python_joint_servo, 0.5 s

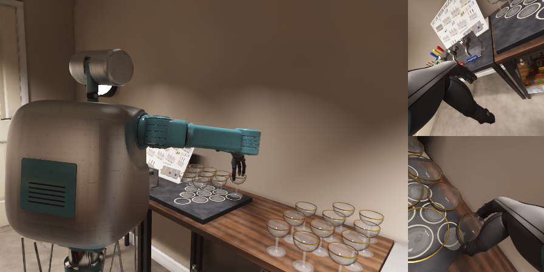R joints 83 67 -86 88 59 -53 46, 575 -448 142, 0 0 -100, 97 -26 0, 75, tips 15 3 125, 21 92 126, 3 94 125. L joints 39 35 -68 142 8 -107 74, 347 115 91, 0 0 -100, -100 0 0, 88, tips 15 5 124, 21 -98 125, 4 -98 125. Torso joints 314. Base. Camera -773 -573 555, 96 22 -16, 23 -97 4
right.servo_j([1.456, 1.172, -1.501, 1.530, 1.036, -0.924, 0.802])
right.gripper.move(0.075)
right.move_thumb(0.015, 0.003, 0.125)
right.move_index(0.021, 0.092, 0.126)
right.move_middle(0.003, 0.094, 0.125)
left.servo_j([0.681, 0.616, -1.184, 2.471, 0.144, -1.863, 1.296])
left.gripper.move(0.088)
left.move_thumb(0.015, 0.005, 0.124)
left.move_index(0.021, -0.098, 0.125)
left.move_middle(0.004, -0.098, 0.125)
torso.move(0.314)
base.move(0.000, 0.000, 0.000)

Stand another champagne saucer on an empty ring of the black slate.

right.servo_j([1.453, 1.148, -1.499, 1.505, 1.027, -0.920, 0.804])
right.gripper.move(0.060)
right.move_thumb(0.016, 0.027, 0.124)
right.move_index(0.020, 0.076, 0.126)
right.move_middle(0.004, 0.085, 0.125)
left.servo_j([0.680, 0.617, -1.183, 2.472, 0.145, -1.862, 1.296])
